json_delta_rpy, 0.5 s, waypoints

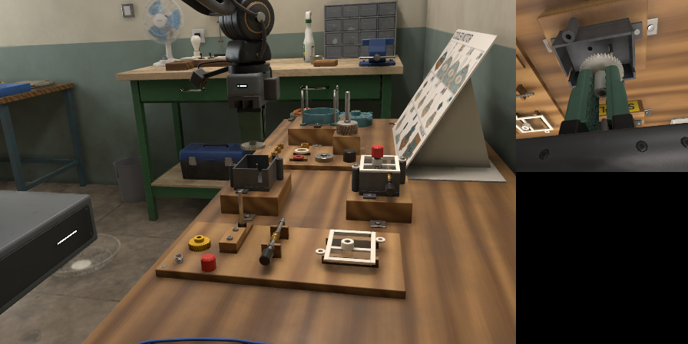R 409 355 127, 0 0 -100, -1 100 0, 11. Base. Camera 621 -396 308, -25 92 -31, 97 25 -5

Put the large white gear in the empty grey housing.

{"arm": {"position": {"x": 2.6, "y": 10.8, "z": -15.6}, "rotation": {"roll": 0.3, "pitch": -0.1, "yaw": 0.0}, "grip": 0.00}}
